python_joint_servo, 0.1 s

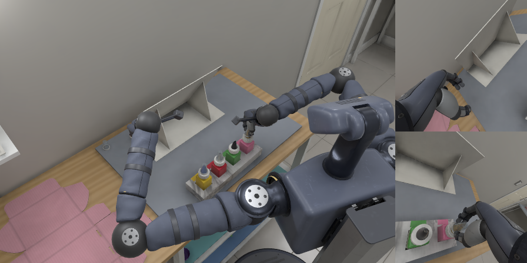R joints 99 9 -95 113 62 -99 110, 453 41 1018, 2 -3 -100, 99 -15 2, 17, tips 15 30 124, 23 62 125, 6 62 125, -10 43 56, -22 42 50. L joints 104 93 -81 119 80 -79 34, 443 441 1113, 0 0 -100, -99 -14 0, 48, tips 15 -15 125, 24 -78 126, 6 -78 125, -10 -41 66, -21 -39 59. Torso joints 693. Base. Camera -320 514 1985, 64 -21 -74, -31 -95 1
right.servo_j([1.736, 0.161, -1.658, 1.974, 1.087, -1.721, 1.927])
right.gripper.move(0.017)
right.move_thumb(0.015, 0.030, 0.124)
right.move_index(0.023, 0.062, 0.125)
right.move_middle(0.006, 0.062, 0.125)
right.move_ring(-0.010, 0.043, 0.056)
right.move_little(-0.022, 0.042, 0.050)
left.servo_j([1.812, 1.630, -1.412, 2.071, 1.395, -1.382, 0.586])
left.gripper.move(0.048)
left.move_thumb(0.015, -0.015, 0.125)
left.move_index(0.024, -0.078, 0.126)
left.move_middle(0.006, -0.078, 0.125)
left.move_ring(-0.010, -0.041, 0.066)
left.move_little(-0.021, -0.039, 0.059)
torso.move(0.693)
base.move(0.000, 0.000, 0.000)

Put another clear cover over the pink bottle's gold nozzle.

right.servo_j([1.719, 0.158, -1.672, 1.974, 1.065, -1.715, 1.936])
right.gripper.move(0.003)
right.move_thumb(0.016, 0.045, 0.120)
right.move_index(0.022, 0.055, 0.122)
right.move_middle(0.006, 0.054, 0.122)
left.gripper.move(0.047)
left.move_middle(0.006, -0.079, 0.126)
base.move(0.000, 0.000, -0.001)
